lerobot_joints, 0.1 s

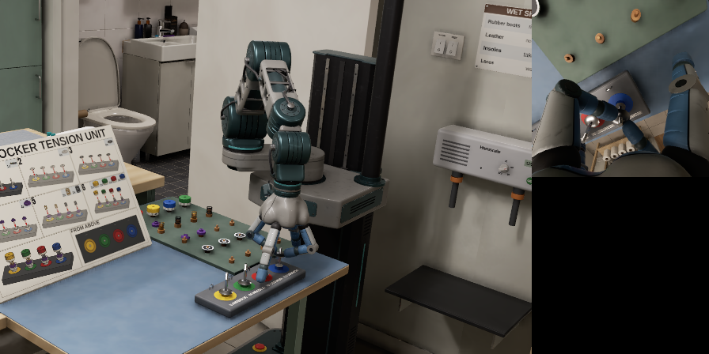R joints 39 -89 38 88 0 54 -55, 476 235 42, 0 0 -100, -25 97 0, 16, tips 0 -17 127, 110 0 149, 0 18 127, -110 0 149. Torso joints 586. Base. Camera 1753 1060 722, -78 -54 -31, -59 80 9
{"j1.pos": 38.5, "j2.pos": -88.5, "j3.pos": 38.0, "j4.pos": 87.8, "j5.pos": 0.4, "j6.pos": 54.0, "j7.pos": -54.6, "grip.pos": 10, "thumb_x.pos": 0.0, "thumb_y.pos": -17.3, "thumb_z.pos": 127.4, "index_x.pos": 109.8, "index_y.pos": 0.0, "index_z.pos": 149.3, "middle_x.pos": 0.0, "middle_y.pos": 17.7, "middle_z.pos": 126.7, "ring_x.pos": -110.0, "ring_y.pos": 0.0, "ring_z.pos": 149.0, "t1.pos": 585.8, "forward.pos": 0.0, "left.pos": 0.0, "turn_left.pos": 0.0}

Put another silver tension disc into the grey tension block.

{"j1.pos": 38.7, "j2.pos": -88.8, "j3.pos": 37.9, "j4.pos": 88.2, "j5.pos": 0.3, "j6.pos": 53.9, "j7.pos": -54.4, "grip.pos": 8, "thumb_x.pos": 0.0, "thumb_y.pos": -16.0, "thumb_z.pos": 126.5, "index_x.pos": 109.8, "index_y.pos": 0.0, "index_z.pos": 149.3, "middle_x.pos": 0.0, "middle_y.pos": 15.8, "middle_z.pos": 126.3, "ring_x.pos": -109.9, "ring_y.pos": 0.0, "ring_z.pos": 149.1, "t1.pos": 585.8, "forward.pos": 0.1, "left.pos": 0.0, "turn_left.pos": 0.0}
